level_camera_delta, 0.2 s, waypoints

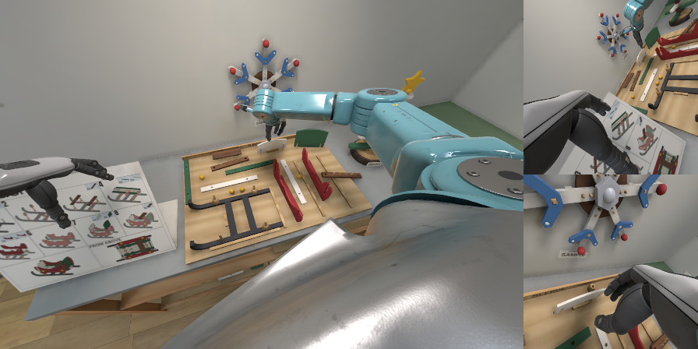R 49 469 575, -9 99 7, 65 1 76, 38, tips 15 20 124, 24 73 126, 6 73 125. L -379 328 194, 1 100 0, -18 0 -98, 96, tips 15 12 123, 21 -106 124, 4 -106 125. Base. Head -35 52. Camera 624, 0 79 62, 100 0 0

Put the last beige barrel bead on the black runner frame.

R511508529502519501501t499500500i500500500m500500500 B500500500
